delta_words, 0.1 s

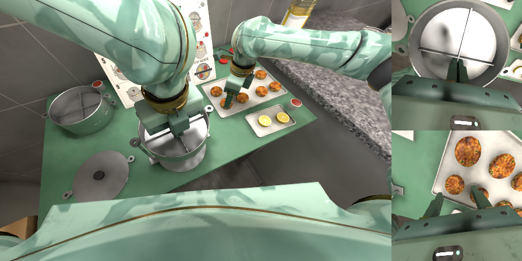R 134 386 341, 0 100 0, 46 0 89, 66. L -45 290 147, 0 100 0, 88 0 47, 3. Base. Camera 436, 0 89 46, 100 0 0

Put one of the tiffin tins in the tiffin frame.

R right 0 L down 6 away 1 close 3
